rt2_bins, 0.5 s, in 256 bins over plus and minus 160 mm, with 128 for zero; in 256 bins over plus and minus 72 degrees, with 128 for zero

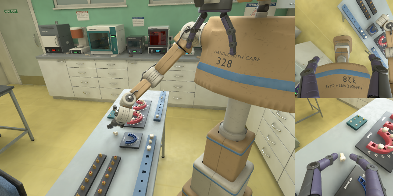R 391 -509 79, -13 -69 -72, -98 18 0, 30, tips 0 -24 146, 0 23 147. L 281 -43 575, 0 0 -100, 0 -100 0, 126, tips 0 75 146, 0 -74 147. Base. Camera 771 225 679, -58 -67 -46, -75 67 -3

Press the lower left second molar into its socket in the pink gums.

0 127 131 127 117 130 148 192 128 128 128 128 128 128 128 128 128 128 128 128 0 128 128 128 128 128 128 128 128 128
